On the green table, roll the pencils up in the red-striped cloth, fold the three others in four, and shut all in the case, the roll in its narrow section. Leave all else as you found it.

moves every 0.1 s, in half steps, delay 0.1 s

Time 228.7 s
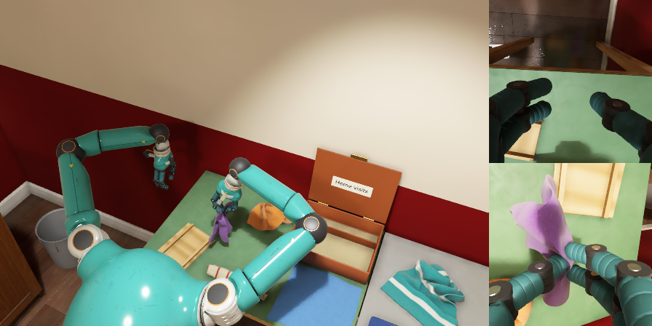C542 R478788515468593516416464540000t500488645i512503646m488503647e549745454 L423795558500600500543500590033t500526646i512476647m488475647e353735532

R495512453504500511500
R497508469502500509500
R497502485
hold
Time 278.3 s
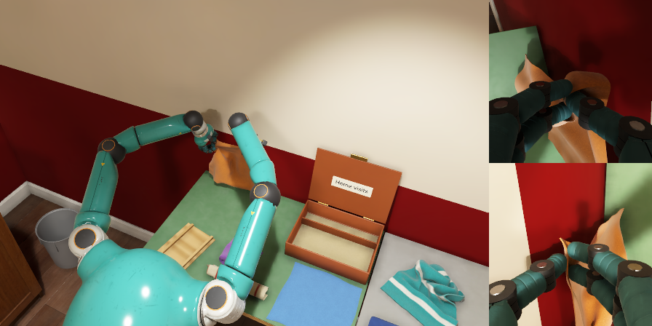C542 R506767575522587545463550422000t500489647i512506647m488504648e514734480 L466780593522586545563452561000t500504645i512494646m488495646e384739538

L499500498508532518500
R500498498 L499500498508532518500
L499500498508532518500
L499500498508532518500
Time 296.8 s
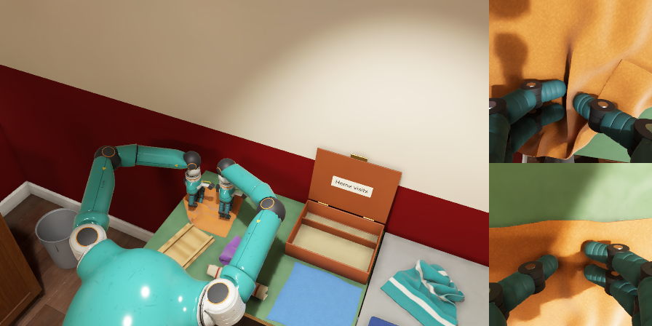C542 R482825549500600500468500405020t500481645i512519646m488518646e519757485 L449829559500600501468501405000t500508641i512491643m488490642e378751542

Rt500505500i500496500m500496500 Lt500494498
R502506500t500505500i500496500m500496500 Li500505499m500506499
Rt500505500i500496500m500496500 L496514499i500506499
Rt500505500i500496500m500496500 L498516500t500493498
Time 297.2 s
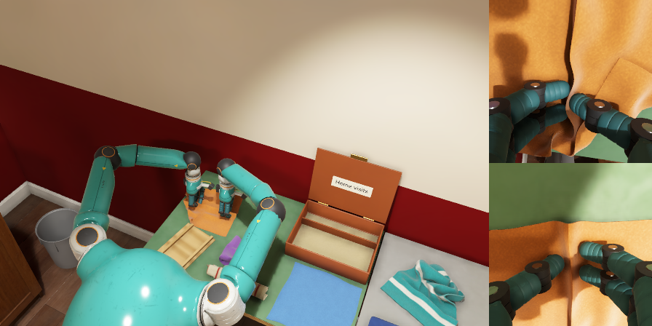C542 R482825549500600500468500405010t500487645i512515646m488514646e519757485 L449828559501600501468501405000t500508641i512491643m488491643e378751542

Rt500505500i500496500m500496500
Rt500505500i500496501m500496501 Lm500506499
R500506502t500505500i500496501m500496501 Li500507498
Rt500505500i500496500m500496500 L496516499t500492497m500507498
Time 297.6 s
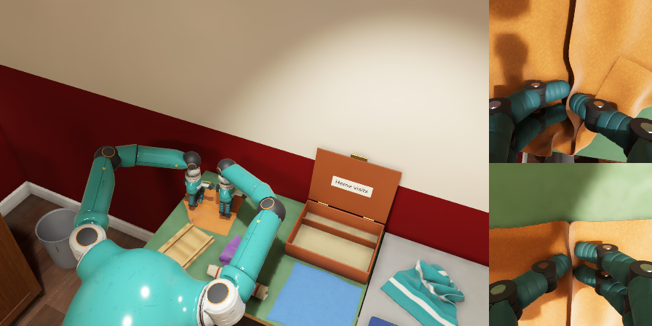C542 R482825549500600500468500405001t500492646i512510647m488510647e519757485 L449828559501600501468501405000t500507642i512492644m488491643e378751542

Rt500505500i500495500m500495500
Rt500506500i500495500m500494500
Rt500502499i500494500
R502506500t500504498i500498499m500497499 L498514500
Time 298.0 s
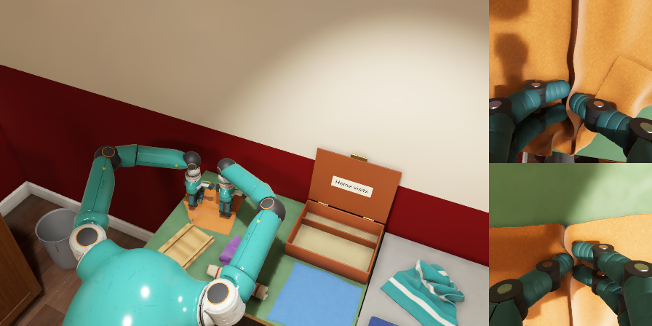C542 R482825549500600500468500405000t500493647i512509648m488508648e519757485 L449828559501600501468501405000t500507642i512492644m488491644e378751542

Rt500511495i500492497m500492497 L498516500i500508498
Rt500518491i500488494m500488494 Lm500508498
Rt500522488i500484492m500484492
Ri500484493
Rt500520489m500485493 Lt500491496
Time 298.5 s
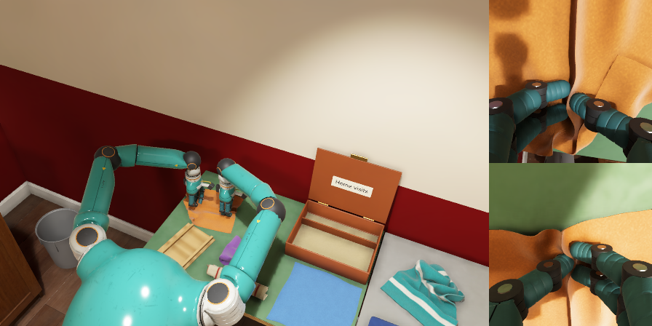C542 R482825549500600500468500405000t500495646i512508647m488507647e519757485 L449828559501600501468501405000t500508642i512492644m488492644e378751542

L497516497
hold
Li500508497
R500506502
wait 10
R502504500 L497508497
R502502500 L495502497
R500500500 L496500499
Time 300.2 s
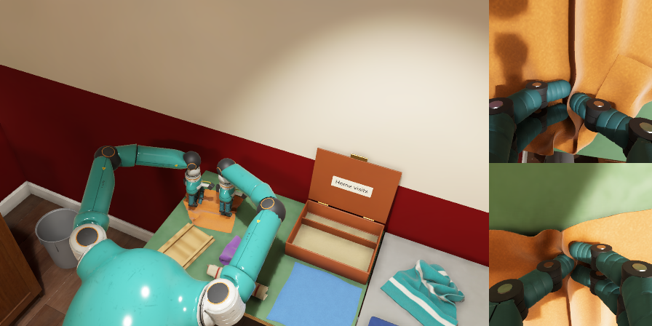C542 R482825549500600500468500405000t500495646i512507647m488507647e519757485 L449828559500600500468500405000t500508642i512492644m488492644e378751542

R500500500 Lt500490496m500508497
R500498500 L500498500i500508497
R502494500 L500494500m500508497
R502484500 L502484500t500490495i500509497m500509497
R501474502 L501474502t500489495
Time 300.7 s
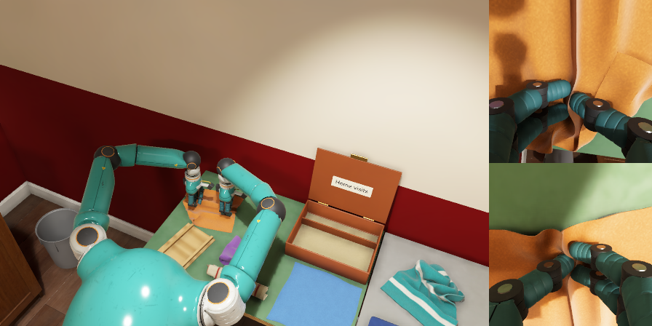C542 R482824549500600500468500405000t500495646i512507647m488507647e519756485 L449827559500600500468500405000t500507643i512492645m488492645e378750542

R503462503500502500500 L503460505500502500500
R505454505 L506452508i500510496m500509496
R508448508504502499500 L510448511504504499500
R510448511509504498500 L513448513509504496500m500510496
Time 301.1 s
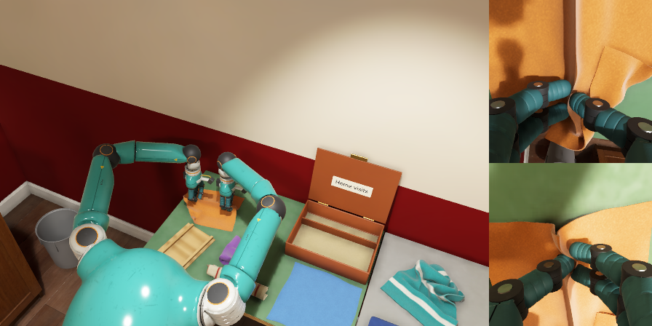C542 R483815550500600500467500405000t500495646i512507647m488507647e519752484 L450818560500600500467500405000t500508643i512493645m488492645e378747541

R513450515512504495500 L514448518512504495500
R514450518514504493500e498466491 L515450522514504493500
R516452520516504493500 L517452525516504493500t500488494e502474490
R518454521516504493500 L517452525516504493500
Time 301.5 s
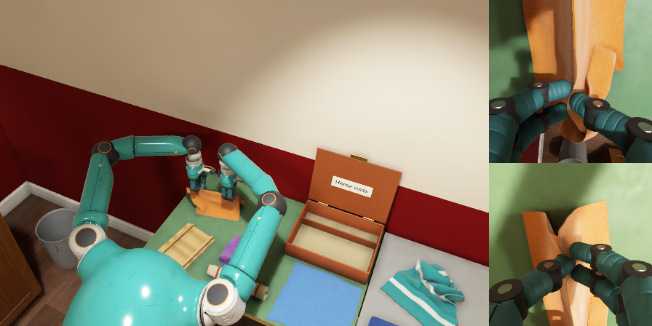C542 R486804553504599510465511407000t500495646i512507647m488507647e520745482 L453807565505599510464511407000t500508643i512493645m488493645e378742539

R519458525516504492500 L520456529518504494500
R522464530519506490500 L523464534520504492500
R523470532523506491500 L524470537523504489500
R523476532527504490500 L526476539525506489500
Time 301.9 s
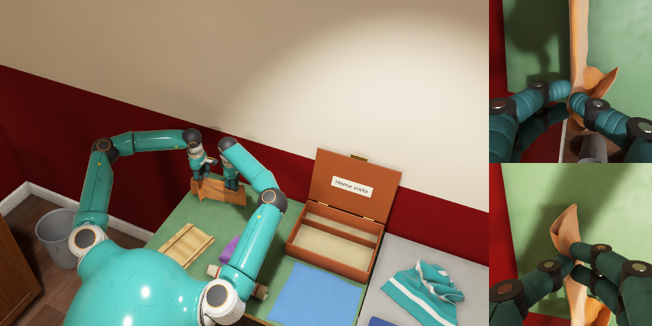C542 R491795559511597523462525411000t500495646i512507647m488507647e520741480 L458798572511597523463526411000t500508643i512493645m488493645e379739538

R523480532527504490500 L524480537525506489500
R521484532523504491500 L523484534523504491500
R517488525516504493500 L516488526518502494500
R511494515511502496500e501490494 L512494517511502496500
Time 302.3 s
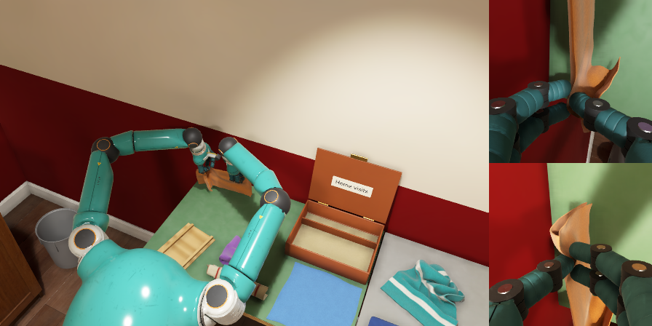C542 R496791566518590539462543418000t500495646i512507647m488507647e521740478 L463794580519590539462543418000t500508643i512493645m488493645e380739538

R504496507507500497500e501492496 L506496510507502497500
L501498504502500499500
R500500500
hold
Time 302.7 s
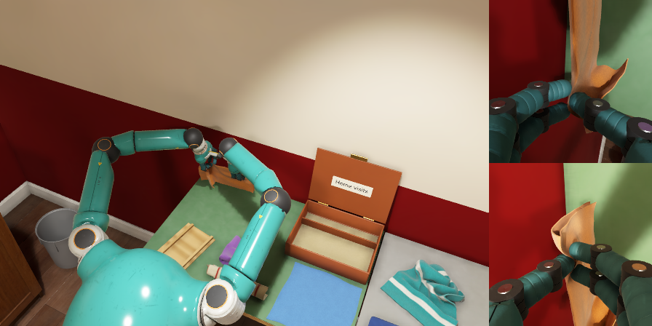C542 R497790568520588543462547420000t500495646i512507647m488507647e522739478 L465793582520588542462547420000t500508643i512493645m488493645e380739538

hold
hold
hold
hold
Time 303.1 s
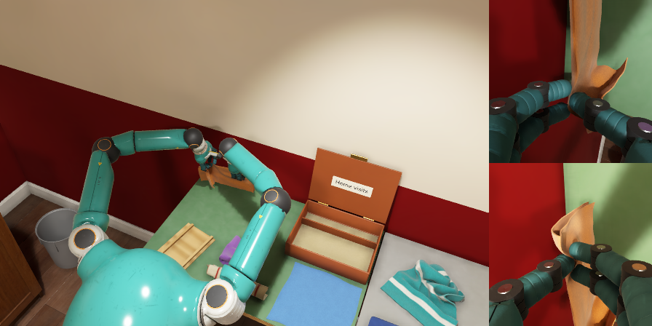C542 R497790568520588543462547420000t500495646i512507647m488507647e522739478 L465793582520588542462547420000t500508643i512493645m488493645e380739538

hold
hold
hold
hold
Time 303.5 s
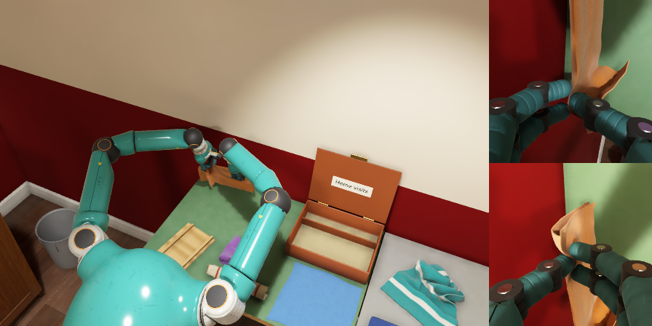C542 R497790568520588543462547420000t500495646i512507647m488507647e522739478 L465793582520588542462547420000t500508643i512493645m488493645e380739538

hold
hold
R503504503 L501504502501506502500
R504506507 L505506505503512507500
R508510510 L508510510504520509500
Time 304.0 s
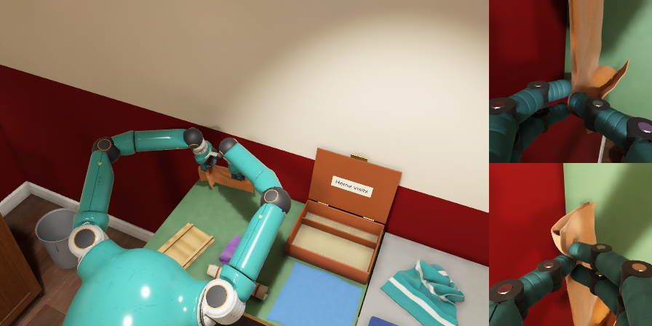C542 R497790568520588543462547420000t500495646i512507647m488507647e521740478 L465793582520588542459547422000t500508643i512493645m488493645e381739538

R512510511 L511512513505524512500
R514510511 L514512511507526514500
R514510510 L514512510507528514500
R515512506500502500500 L515512506507528514500
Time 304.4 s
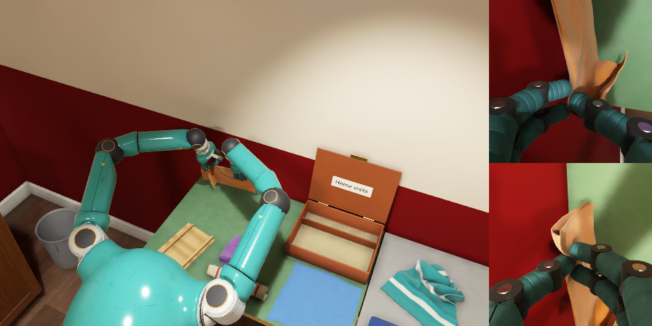C542 R500793571520588542462547420000t500495646i512507647m488507647e521742479 L467796584520588542441545433000t500508643i512493645m488493645e384741538

R518512500 L518512500507528514500
R525512491501504502500 L525512491507528512500
R531510483501506502500 L528510484507528512500
R534506477501506502500 L534506477505524512500e529492492
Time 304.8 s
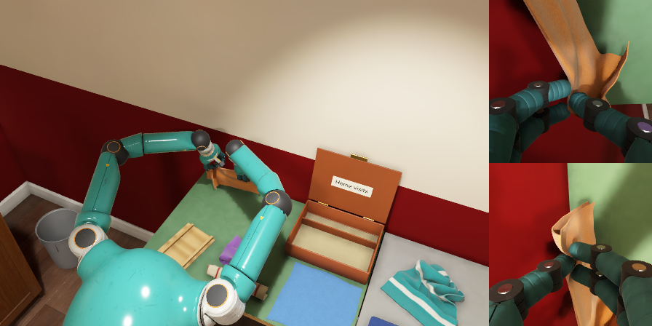C542 R504795570520588542460547421000t500495646i512507647m488507647e525743477 L472798584520588542424542449000t500507643i512493645m488493645e389742538

R537504474501506502500 L535504475505520512500e533492491
R537502476501506502500 L534502477504516509500
R532500479 L529502480503514507500
R524500485500504502500e517492481 L522500485501510504500
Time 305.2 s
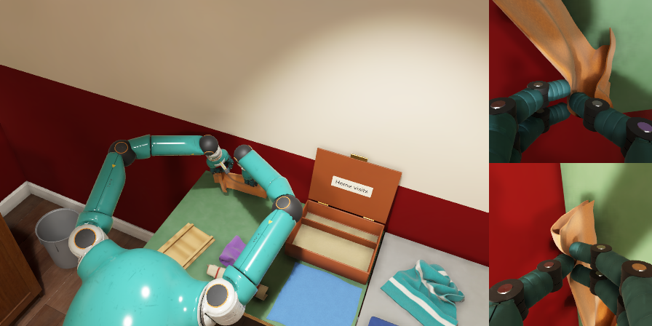C542 R511796565520588543456547424000t500495646i512507647m488507647e532743472 L480799579520588542415537463000t500507643i512493645m488493645e396741537

R517500490 L515498489501506502500
R510498494
L500500500
hold
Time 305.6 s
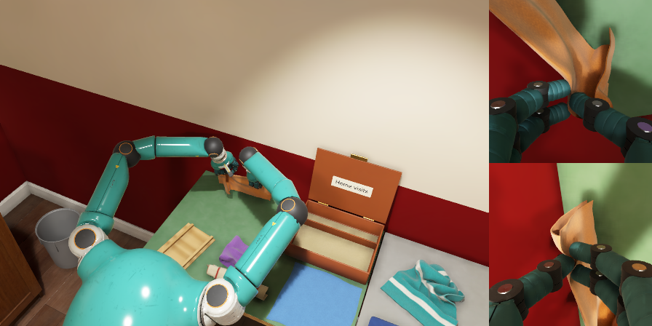C542 R514796563520588542454547424000t500495646i512507647m488507647e534742470 L483799577520588542413536467000t500507643i512492645m488493645e397741536

hold
hold
R492494490498500501500 L490494491496498501500
R483486477493498503500 L478486478494496501500
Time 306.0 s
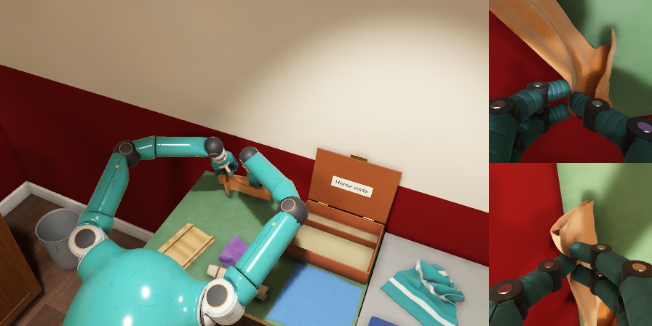C542 R514796563520589542454546424000t500495646i512507647m488507647e534741470 L483799576520588542413536466000t500507643i512492645m488493645e397741536

R473478465489496502500 L468478464489492502500
R465476455487496503500 L462474454485492503500
R461478446485498505500 L459478447485492505500
R460484441484498507500e501478488 L458486443485492505500
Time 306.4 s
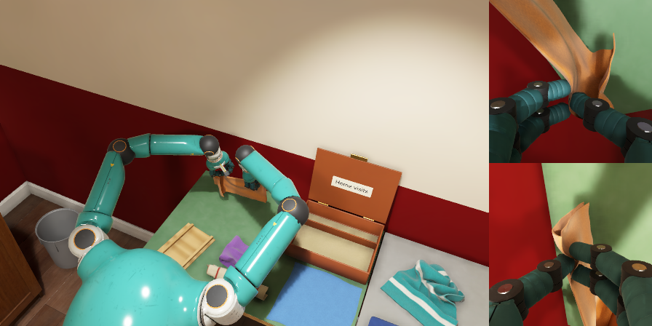C542 R508792554517592536455539420000t500495646i512507647m488507647e534738468 L476794568517592535414531459000t500507643i512492645m488493645e391737536

R461494439484498507500 L460494441482494506500
R463498438484498507500 L461500439482494506500
R463502438482500508500 L461504439482494506500e474486496
R463502440482500508500 L461502439484496507500
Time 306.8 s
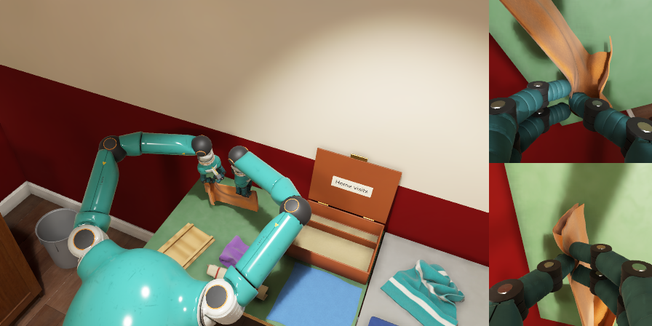C542 R499791541512596525455528415000t500495646i512507647m488507647e536735465 L467794555512596525415523452000t500507643i512492645m488493645e384734536

R464502442484498507500 L464502444484496507500
R469502448486498505500e502490490 L469504449486496507500
R476502461489500504500 L476502461488496505500
R484502474493500504500 L484500474
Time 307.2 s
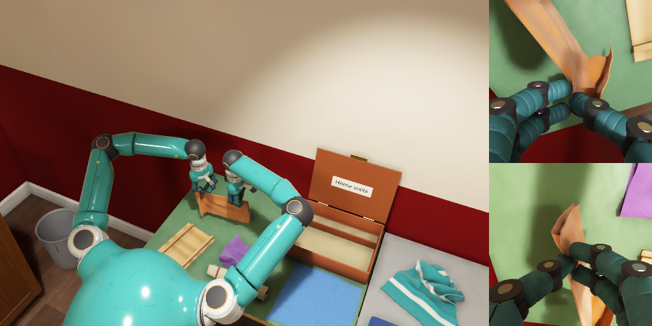C542 R492791529507599515455517413000t500495646i512507647m488507647e536734463 L460794543507599515416514448000t500507643i512492645m488493645e380733535

R491500486495500503500 L491500488496498501500
R499502498 L498502500
R504510509496500501500 L504512511495498503500
R508522518491500504500 L508522520490498506500
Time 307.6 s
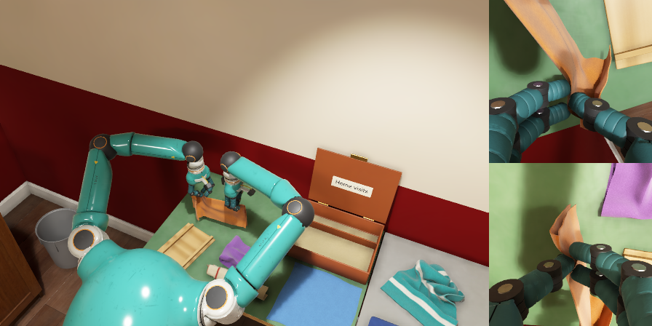C542 R491792527506599512454514412000t500495646i512507647m488507647e536735464 L459795541506599512416512446000t500507643i512492645m488493645e380734536

R513534530486500507500 L513532530486496507500
R519542540486500507500 L519540540486494505500
R522544546491500504500 L522542546491494504500
R524542547493500503500e480528530 L523540549493496503500
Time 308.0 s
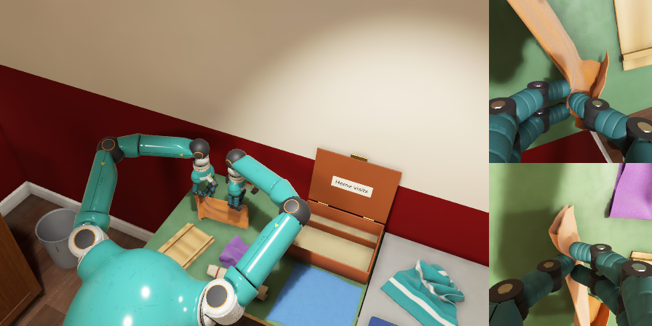C542 R494799534501600503454503411000t500495646i512507647m488507647e534742470 L462802548501600503418503443000t500507643i512492645m488493645e387740538

R524540547e478526532 L523540549496496501500
R523540549498500500500e479532530 L523540551498496501500
R523542549e477532529 L523540551500496500500
R523544549500500500500e475534529 L521542550500494500500
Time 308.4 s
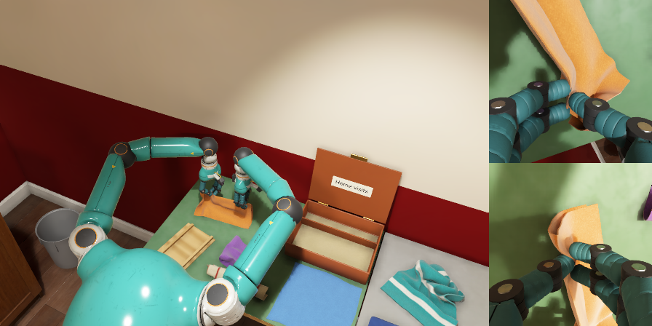C542 R499808544500600500454500411000t500495646i512507647m488507647e529748477 L467811558500600500420499440000t500507643i512492645m488493645e396747539

R523542549e473536528 L521540550500492500500
R523540549e469536528 L523540549502492499500
R522536544 L522538546502492499500
R519530541 L520530544502492500500
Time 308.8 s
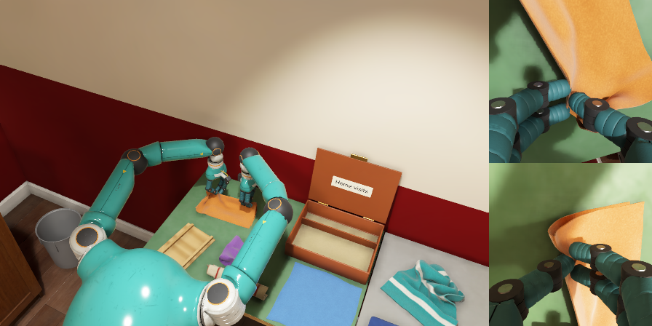C542 R504817555500600499454499411000t500495646i512507647m488507647e522756484 L472820568500600499423500436000t500507643i512492645m488493645e405755538

R515524532 L515524532502494500500
R511514521 L509514521502496499500
R506506510 L504506511
hold
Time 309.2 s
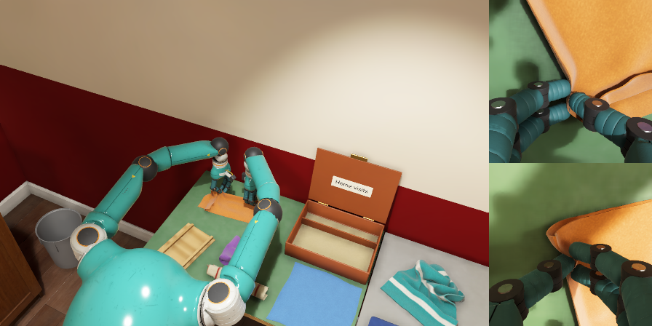C542 R507822561500600500454499411000t500495646i512507647m488507647e516761487 L475824574500600500426500433000t500507643i512493645m488493645e410759537

hold
hold
R501498502t500519490 L501498502
R503496505t500511494i500493496m500492496 L503496505t500493497i500506497m500505498
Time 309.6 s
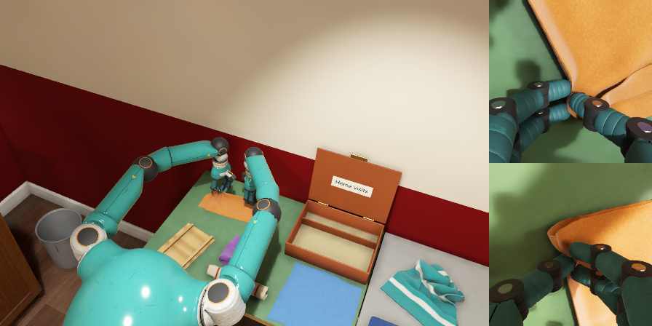C542 R507822561500600500454500411000t500495646i512507647m488507647e516761487 L475824575500600500426500433000t500507643i512493645m488493645e410759537

R504494509t500494498i500506499m500506499 L502494509t500502500i500498500m500497500
R504492509t500482500i500515500m500515500 L500492510t500509502i500493501m500492501
R504490509t500480500i500516500m500517500 L500490510500498500500t500510502i500492501m500491501
R503486507 L501486506500496500500t500508502
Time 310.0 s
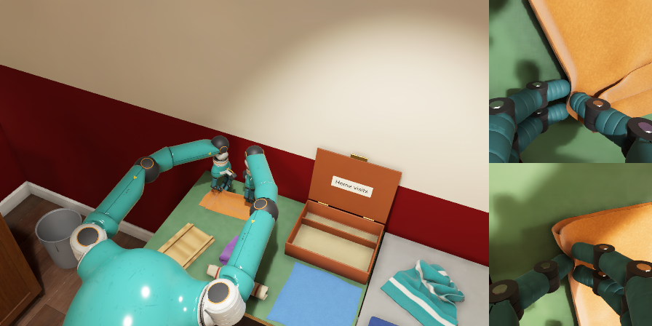C542 R508820563500600500454500411012t500486645i512515646m488514646e513761488 L475823577500600500426500432005t500511644i512489646m488489645e412759536

R501486504t500494500i500506500m500506500 L501486506500494500500m500497501
R501486502i500502500m500501500 L499486506500492500500
R500486502 L499486504500492500500
R500486502 L499484504500492500500
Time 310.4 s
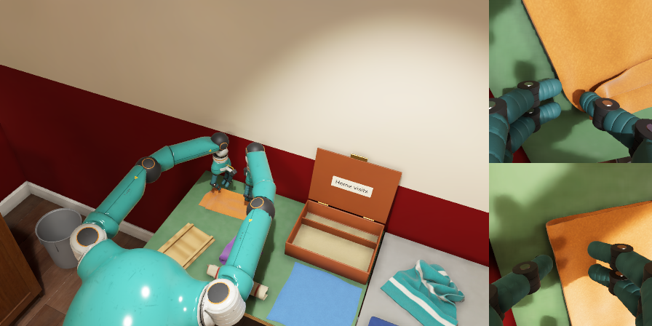C542 R508817563500600500454500411031t500475646i512523646m488523647e511760489 L475820578500600500430500429015t500517645i512484646m488484647e413758535

R500486500 L497486503500490500500
R502488500 L497488503500492500500
R502490500 L500490502500494500500
R500492500 L500494500500494500500
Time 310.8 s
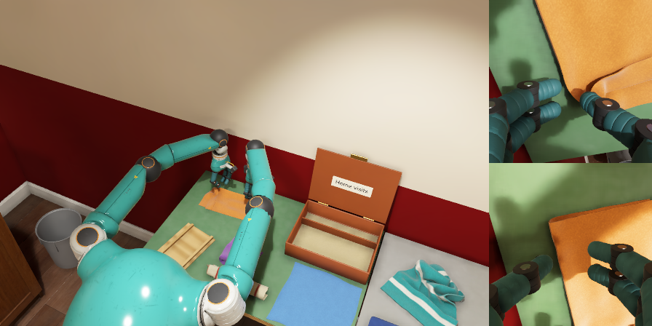C542 R509814564500600500454500411030t500476646i512523646m488523647e510759489 L474817579500600500434500425015t500517645i512484646m488484647e414757535

R501492494 L499494498500492500500
R505490487502500499500 L497494497500486500500
R509486480505500497500 L495490495500476498500
R511482472505500497500e555466466 L495488495502468499500
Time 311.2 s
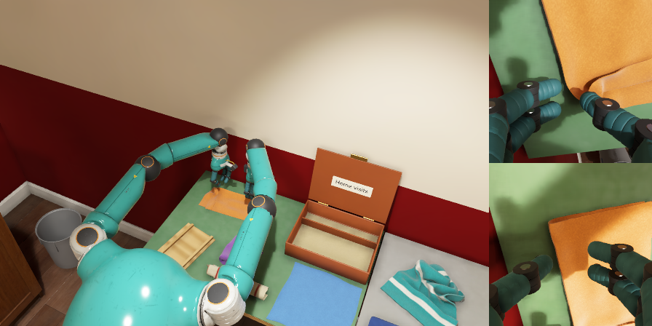C542 R509812562501600501454502411030t500476646i512523646m488523647e517756486 L474815578500600500441500419015t500517645i512484646m488484647e412755535

R510478467504500499500 L496486493502466499500
R512478468504500499500 L494486492501466496500
R512480468507500497500 L494488492501464496500
R512478468507500497500 L494488492503464497500
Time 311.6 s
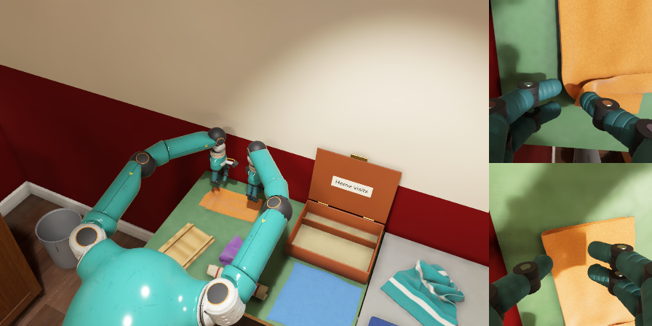C542 R512808555503600505454506411030t500476646i512523646m488523647e528749478 L473812577502600502464503407015t500517645i512484646m488484647e407752537

R512478468504500499500 L494488490502466499500
R511478470504500499500 L492490490500464498500e484482500
R511480470505500497500e529478466 L492492490500464498500e484480498
R514482468505500497500e527476465 L492492490502464499500
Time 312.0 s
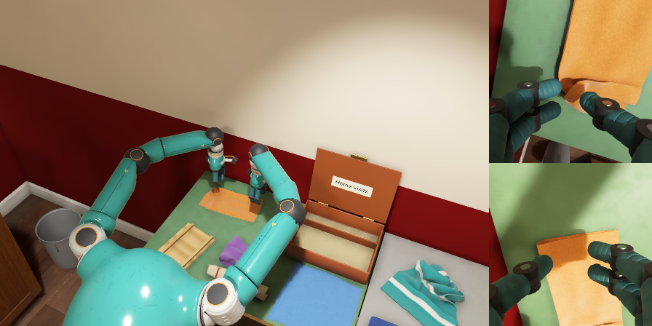C542 R514804548505599510454511412030t500476646i512523646m488523647e535745471 L471810575503600505491505401015t500517645i512484646m488484647e403748537

R513478464504500499500 L495492488500466498500
R516482461 L493498488499466498500
R516482459500500500500 L495498486498464500500
R515484454 L495498486498464500500
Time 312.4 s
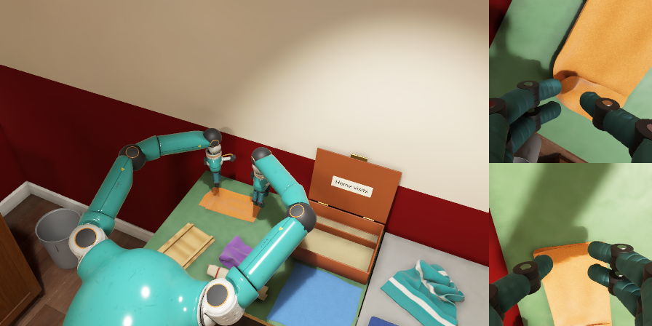C542 R518799541506599513454514412030t500476646i512523646m488523647e542742462 L470809572503600506517505402015t500517645i512484646m488484647e400745537

R515484452500500500500 L495500486498466500500
R517484453502500499500 L493502488496466499500
R517486453 L491502488496464499500
R517486455 L491502486498464501500
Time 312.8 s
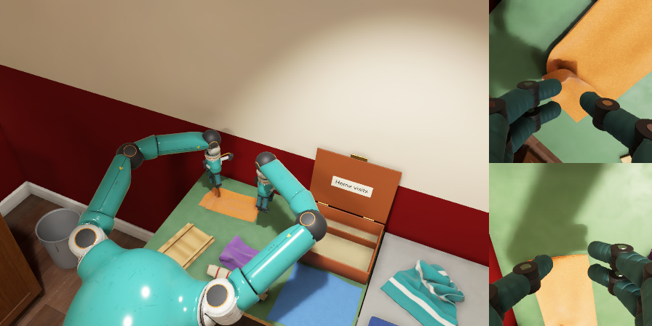C542 R521796530507599514454516412030t500476646i512523646m488523647e548740452 L468809569502600504543503410015t500517645i512484646m488484647e398744537

R517484455e519488455 L493504484498464501500
R517486453500500500500 L493504484496466499500
R515486452 L493504484496466499500e494490499
R515486452 L493504484498464500500e495486497
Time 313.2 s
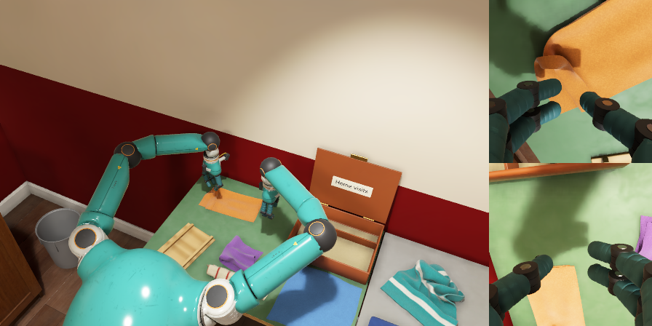C542 R525793520507599515454516413030t500476646i512523646m488523647e552738442 L467810566501600503565502424015t500517645i512484646m488484647e397742537

R517484453500500500500 L493504484498464500500
R517484455 L491504486496466499500
R516486459 L493504486496468499500
R513488462500500500500 L495504488498472500500
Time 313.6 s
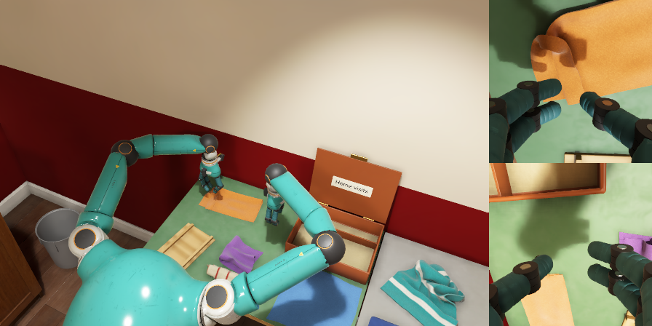C542 R528789510507599515454517413030t500476646i512523646m488523647e556738432 L465811563500600501583500444015t500517645i512484646m488484647e395741537

R511492472 L496502491498478500500
R507494481 L497502493498486500500
R502496490 L499502496500492502500
L499500498500498502500
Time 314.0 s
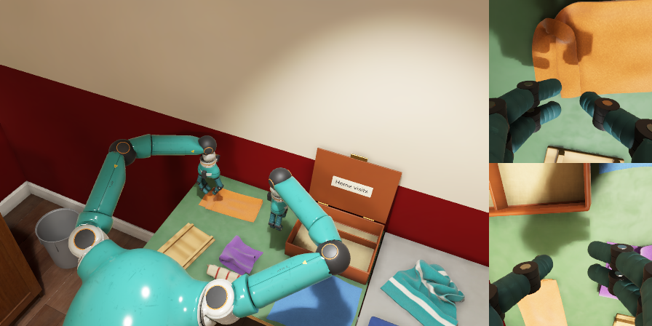C542 R530788504507599516454517413030t500476646i512523646m488523647e557739428 L464811561500600500590500457015t500517645i512484646m488484647e394740537

L500500500
hold
L500502500
L504510499
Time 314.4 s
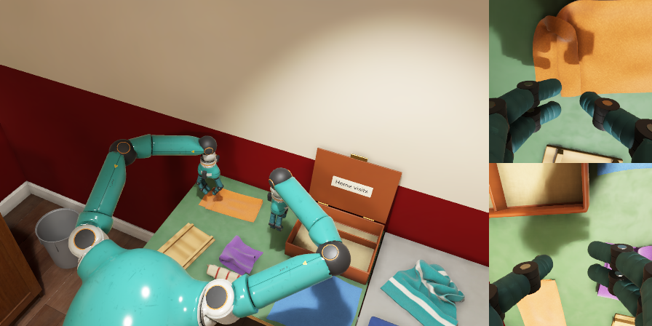C542 R530788504507599515454517413030t500476646i512523646m488523647e557739428 L464811561500600500590500457015t500517645i512484646m488484647e394740537

L507522497500498500500
L511534496
L514542495500498500500
L515546495500496500500
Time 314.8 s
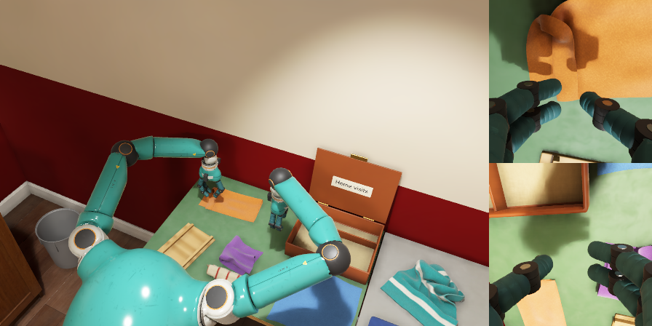C542 R530788504507599515454517413030t500476646i512523646m488523647e557739428 L466817560500600500591500458015t500517645i512484646m488484647e397743537

L515546495
L513534497500498498500
L509522498
R500500500
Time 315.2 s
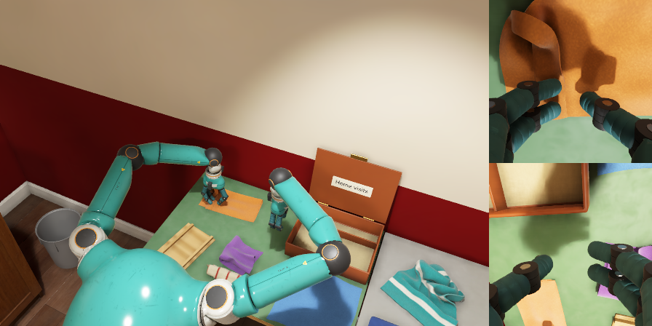C542 R530788504507599515454517413030t500476646i512523646m488523647e557739428 L469825559500600500592500460015t500517645i512484646m488484647e400747538

L500502500
hold
L500500500
hold
L500504500
